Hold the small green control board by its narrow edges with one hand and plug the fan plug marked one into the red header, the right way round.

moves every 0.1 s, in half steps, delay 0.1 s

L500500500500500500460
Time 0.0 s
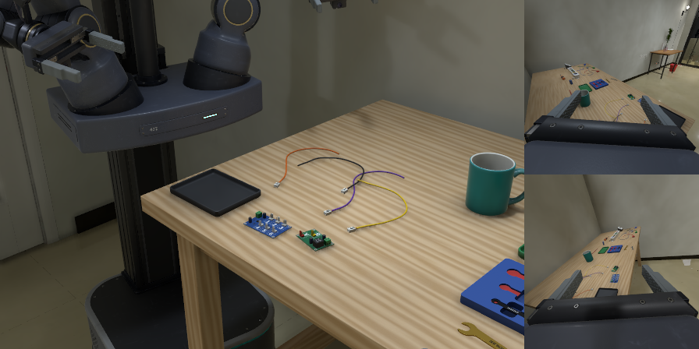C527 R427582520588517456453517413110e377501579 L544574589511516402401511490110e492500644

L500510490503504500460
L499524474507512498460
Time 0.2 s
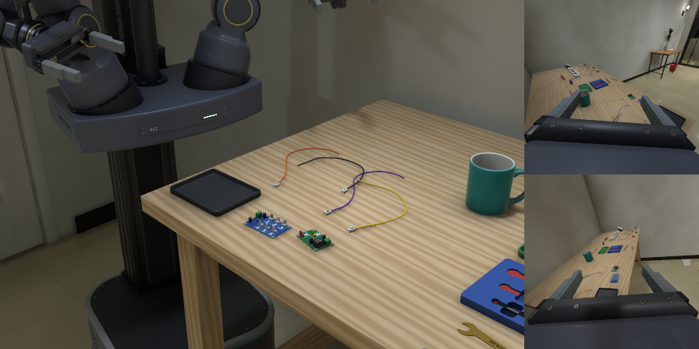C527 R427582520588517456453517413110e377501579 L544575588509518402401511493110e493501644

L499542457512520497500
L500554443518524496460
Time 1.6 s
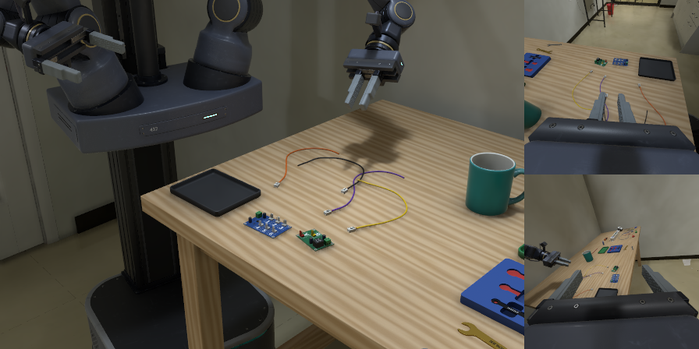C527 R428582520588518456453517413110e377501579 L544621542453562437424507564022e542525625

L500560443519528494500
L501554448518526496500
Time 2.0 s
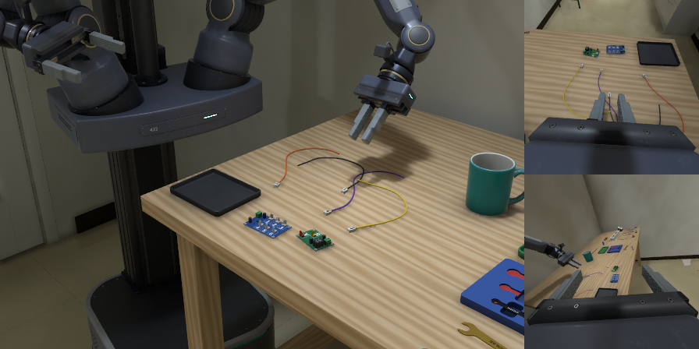C527 R428582520588518456453517413110e377501579 L544632532445570454436501577022e547535608

L500518483507508498500
L499506492
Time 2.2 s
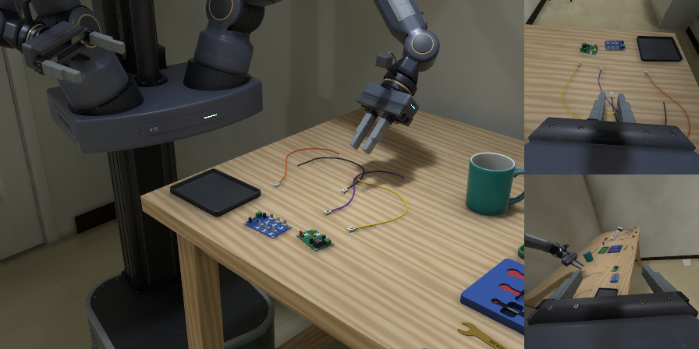C527 R428582520588518456453517413110e377501579 L544634531444571456438500579022e547537604

hold
hold
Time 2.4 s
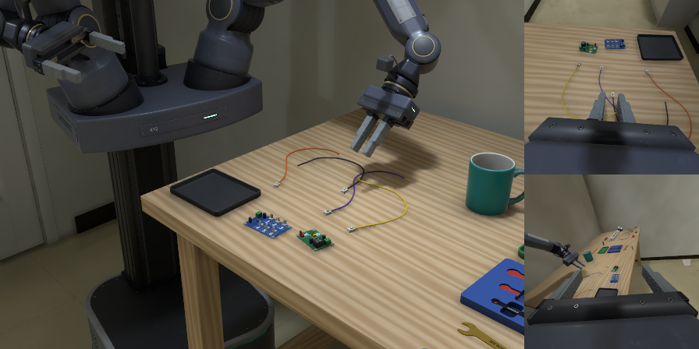C527 R427582520588518456453517413110e377501579 L544634530444571457438500579022e547537604

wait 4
L498496503
hold
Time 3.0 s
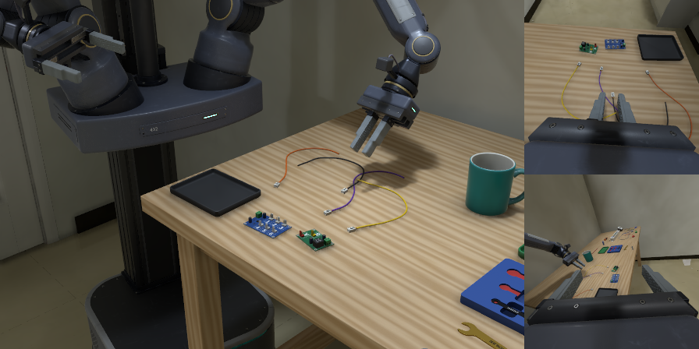C527 R428582520588518456453517413110e377501579 L544634530445571457438500579022e547537604

hold
hold
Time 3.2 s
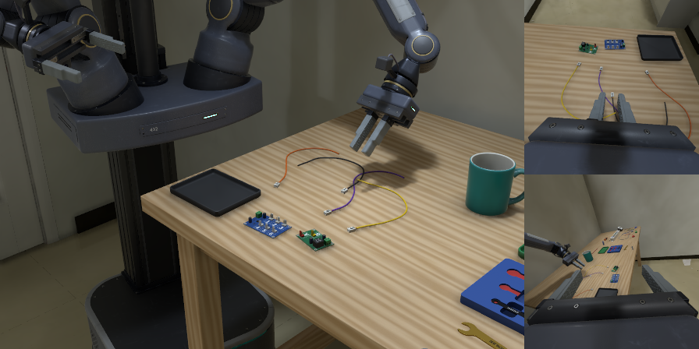C527 R428582520588518456453517413110e377501579 L544633531445571457438500579022e547537604

L488512493500496500500
L474528485500492500500
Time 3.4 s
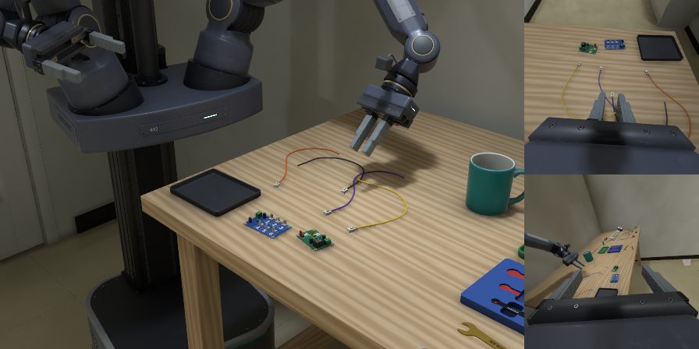C527 R428582520588518456453517413110e377501579 L543635530445571456437500577022e547537604

L460544477500488500500
L458552476498488499500
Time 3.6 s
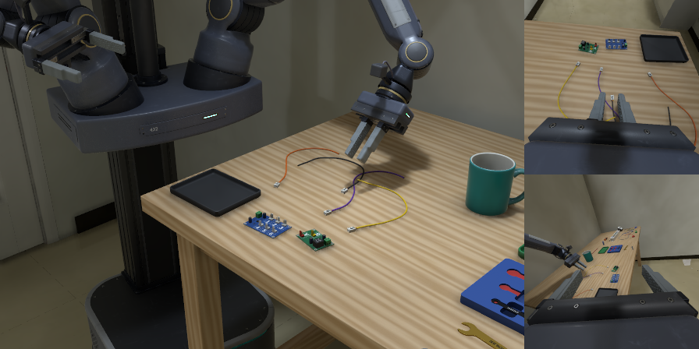C527 R428582520588518456453517413110e377501579 L538640527447571453433500575022e547539602

L468548483498490499500
L485534494
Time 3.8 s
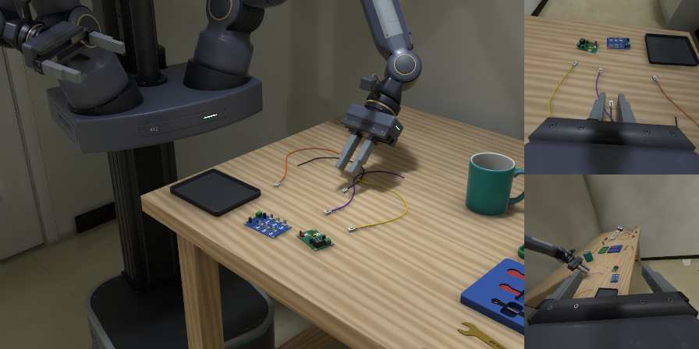C527 R427582520588518456453517413110e377501579 L536644526449571452432500573022e549542600

R498498503 L494516498
hold
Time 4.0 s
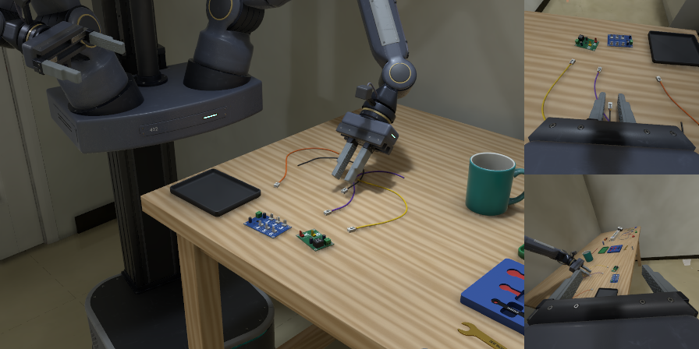C527 R427582520588518456453517413110e377501579 L535647525449571451431500572022e549543600

L500498500500498500500
hold
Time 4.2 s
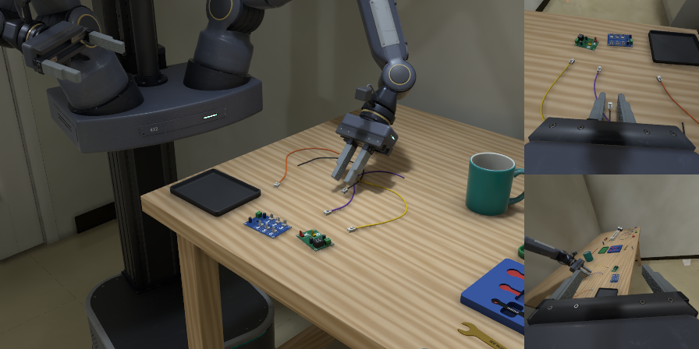C527 R427582520588518456453517413110e377501579 L535647525449571451430500572022e549543600

L499498502500500500500
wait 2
L499500502
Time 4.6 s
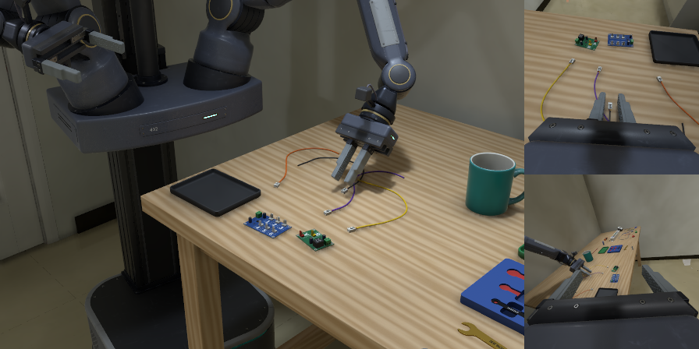C527 R427582520588518456453517413110e377501579 L535647525449571451431500572022e549543600

L500504500500496500500
L498508499500494500500
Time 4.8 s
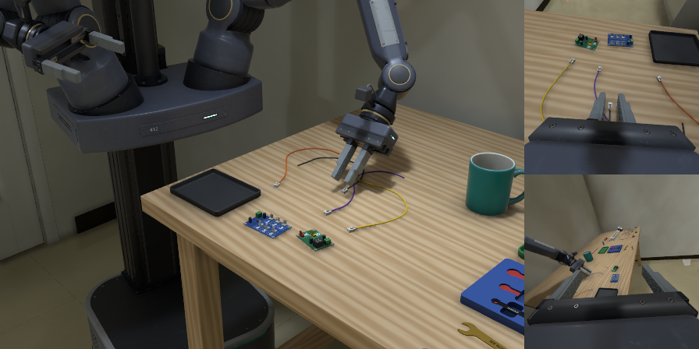C527 R427582520588518456453517413110e377501579 L535647525450571450430500571022e549544600

L498510499500492500500
L497510500500494500500
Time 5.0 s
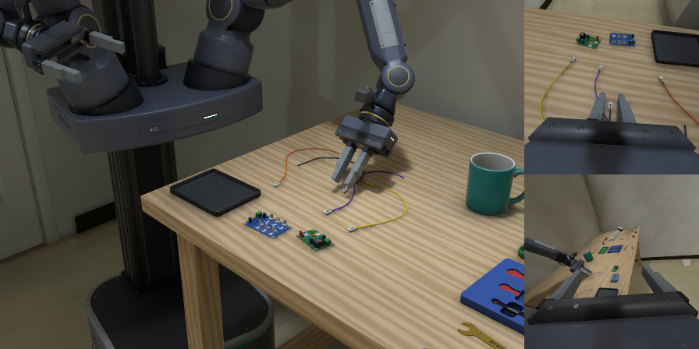C527 R427582520588518456453517413110e377501579 L535649525451571449427500569022e550544600

L499510502500496500500
L499508502
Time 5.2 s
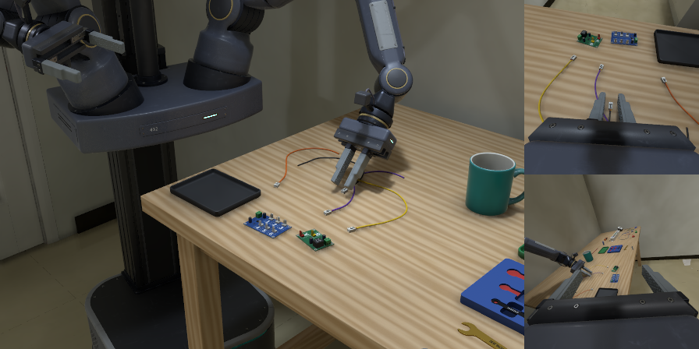C527 R427582520588518456453517413110e377501579 L535649525452571448427500568022e550545600

L499508502
L499506502
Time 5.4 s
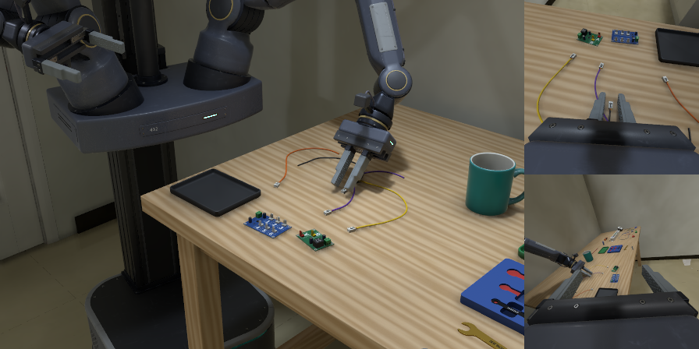C527 R427582520588518456453517413110e377501579 L535651525452571448427500568022e550546600

L500504500
L500504500
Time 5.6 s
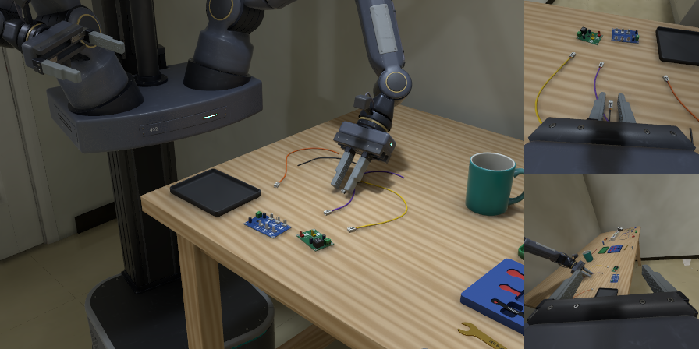C527 R427582520588518456453517413110e377501579 L535651525452571448427500568022e551546599

L497504500
L499504502
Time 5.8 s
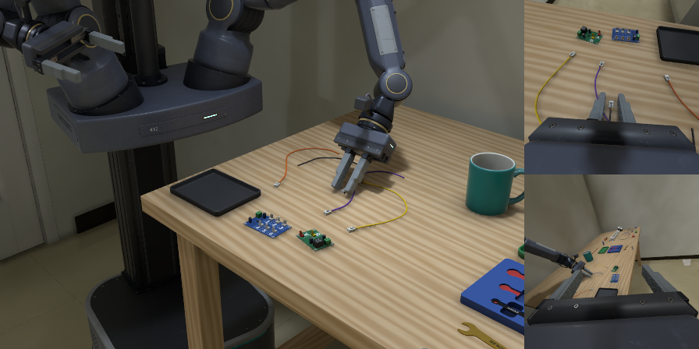C527 R427582520588518456453517413110e377501579 L535652525452571448427500568022e551547599

L499504502
L499506502
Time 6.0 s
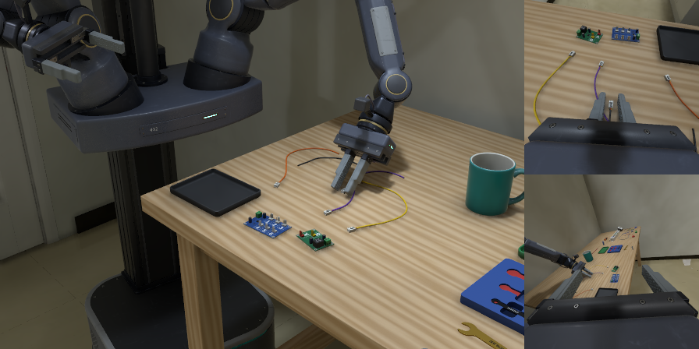C527 R427582520588518456453517413110e377501579 L535652525452571448427500568022e551547599

L499498502
hold
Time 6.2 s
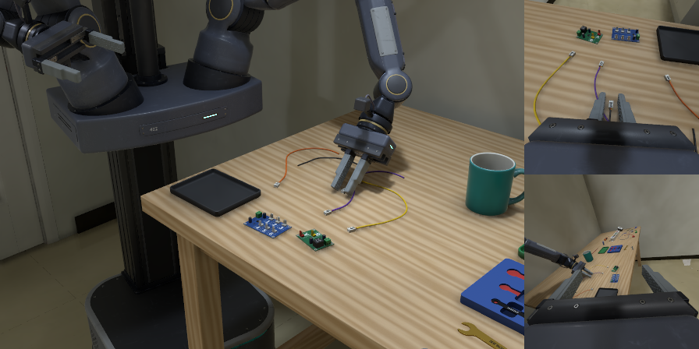C527 R427582520588518456453517413110e377501579 L535652525452571448427500568022e551547599

hold
hold
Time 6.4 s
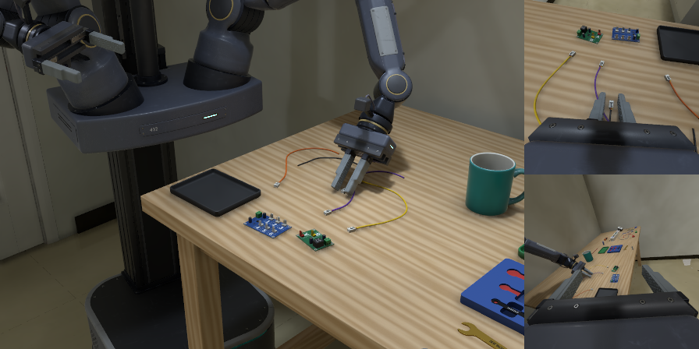C527 R427582520588518456453517413110e377501579 L535652525452571448427500568022e551547599

hold
hold
L499498502500500500478
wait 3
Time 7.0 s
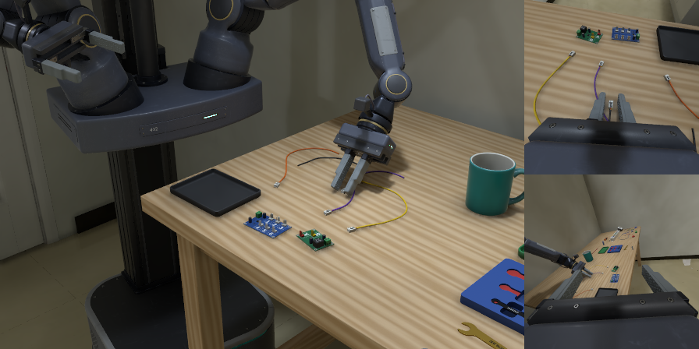C527 R427582520588518456453517413110e377501579 L535652525452571448427500568022e551547599

hold
hold
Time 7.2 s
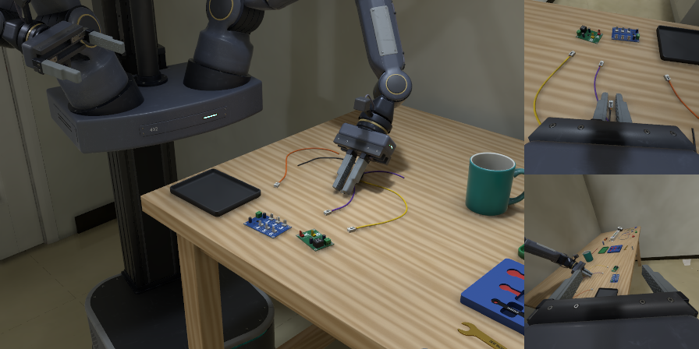C527 R427582520588518456453517413110e377501579 L535652525452571448427500568008e551547599

hold
hold
R510502497496496499460 L498474499499498502500
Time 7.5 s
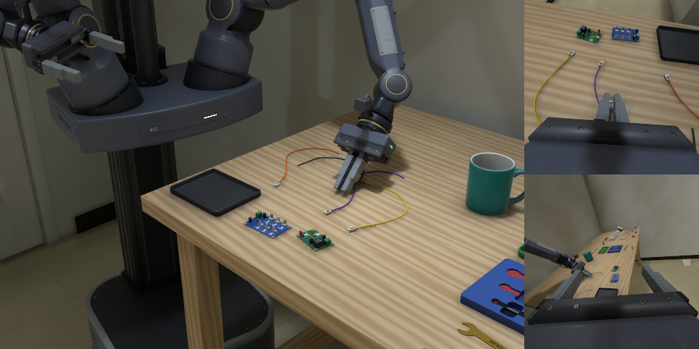C527 R427582520588518456453517413110e377501579 L535652525452571448427500568007e551547599

R522506494493492500460 L498450499502494504500
R532510491488488499460 L496444495504486511500
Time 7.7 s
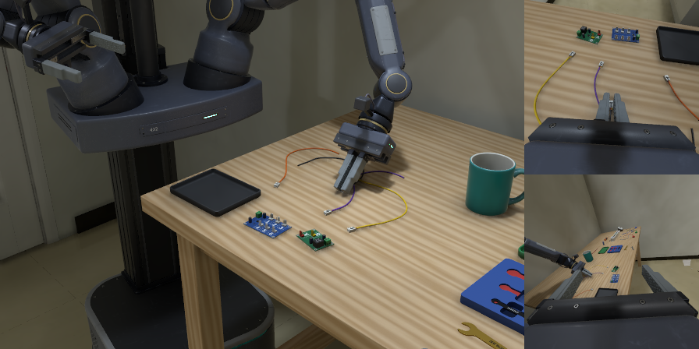C527 R430583519589516458456515412110e375501575 L535647525452570448425499567007e549543600

R539512491486486499500 L496452492507476518500
R543514489484484498460 L496460489507472520500
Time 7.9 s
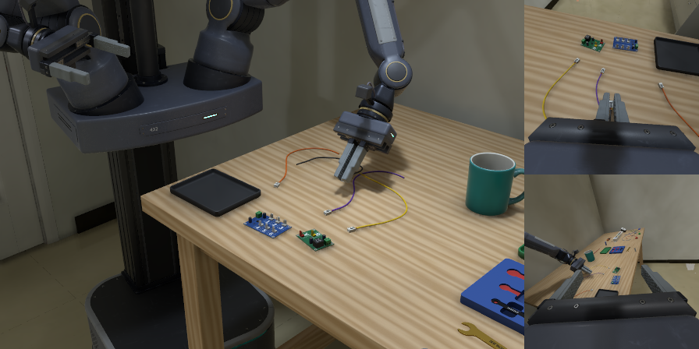C527 R433584519591515461459512409093e372503568 L535643524452569446422495563007e548540601

R544514488483484500460 L496464489506470522500
R544514488484486501460 L496468489508470523500
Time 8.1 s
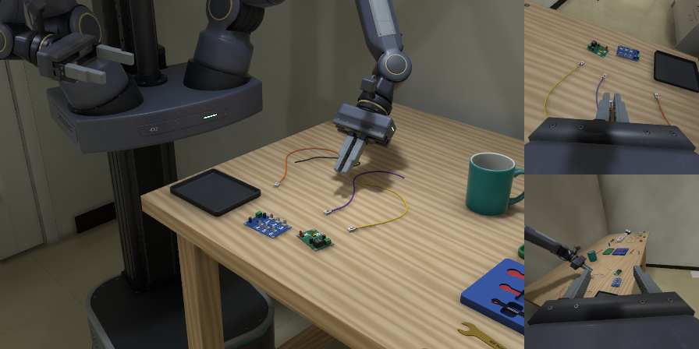C527 R437585517593512466465506407064e370505559 L534639523453567443417487554007e547538602

R544512491486486499465 L496470492508470523500
R543514489486484499500 L497472490507472520500
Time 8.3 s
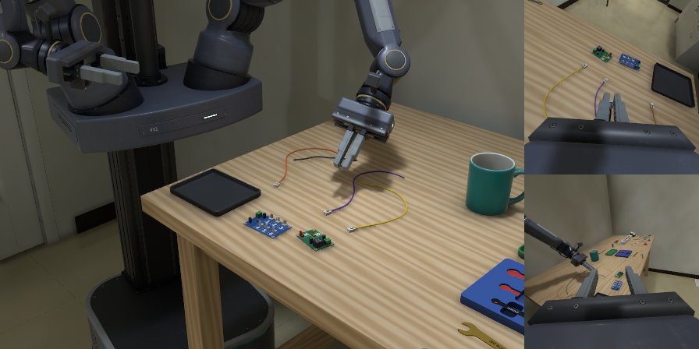C527 R442587515595511470469501405035e369508552 L534636521453565440413478544007e546536603

R542514487484484498500 L497476490507470520500
R543514489484484498500 L496480489509470522500
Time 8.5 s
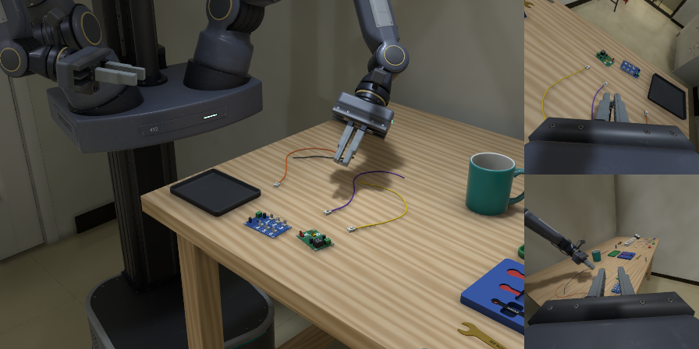C527 R447588514596509475475496403022e369511544 L534633520455564437411470534007e545534604

R542514491486484499500 L497480490507472520500
R543514489484484501500 L497480490507470520500
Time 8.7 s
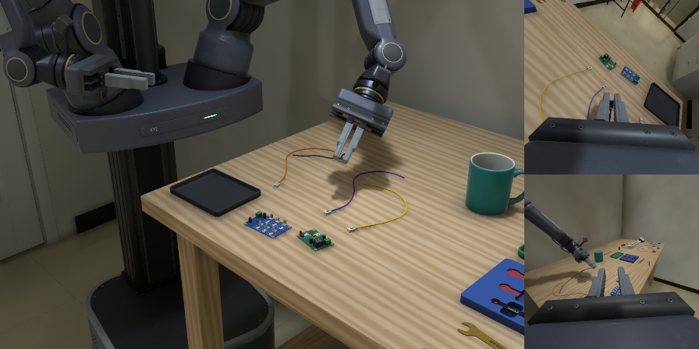C527 R452590513598507480481490402022e369514538 L533631519457562434410462522007e544533605

R541514488483486500500 L497482490506470522500
R543514489484486498500 L497484490508470523500
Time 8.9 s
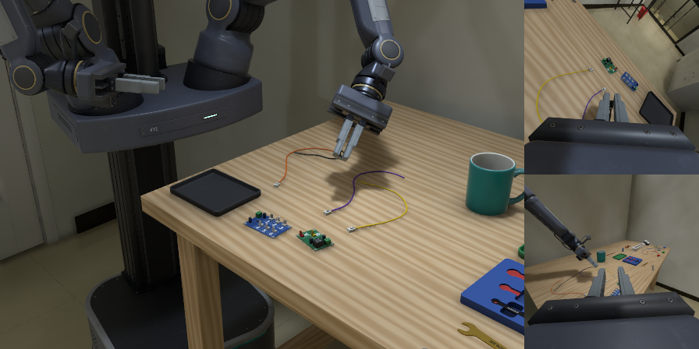C527 R456592511599506485487485402022e371517533 L533630518460561432411455512007e544532605

R543514489486484499500 L497486490509472522500
R541514488484484501500 L497486490507472520500
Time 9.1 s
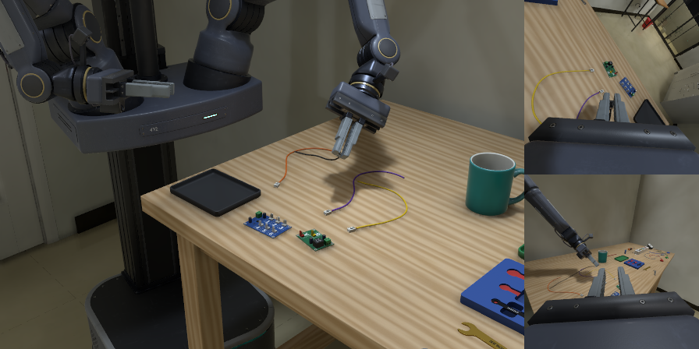C527 R461593510599505491492479403022e372520528 L533628517462560429415448501007e543531605

R541514488484486501500 L496486492507470520500
R542514491484486498500 L496486492507470520500
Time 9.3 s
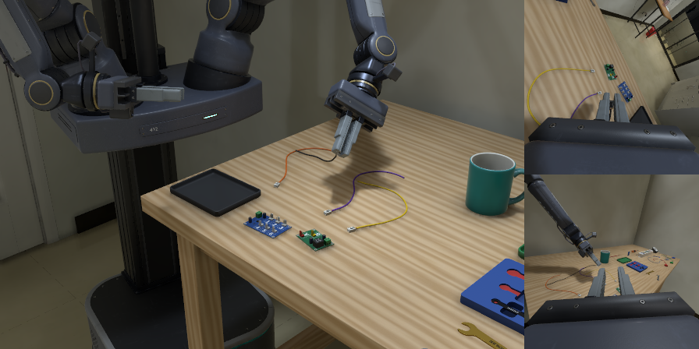C527 R465595508600505496498474404022e375523523 L533627516466559427420441490007e542530606

R542516491484484498500 L497486490509472522500
R541516488486484499500 L497488490509472522500
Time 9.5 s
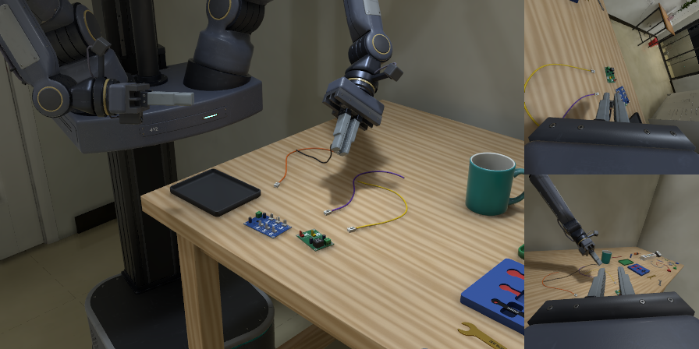C527 R470597507600504501503468405022e377526519 L532626515469559426426436480007e542529606

R541514488486484499500 L499490492507470520500
R541514488484486501500 L498490493507470520500
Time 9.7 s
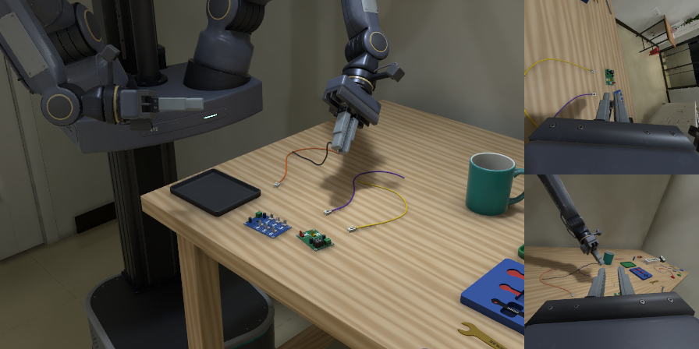C527 R475598505600504507508463407022e380529516 L532624513472559425434431470007e541528606

R543516489484486501500 L498488493507470520500
R544516491484484498500 L497486490507470520500
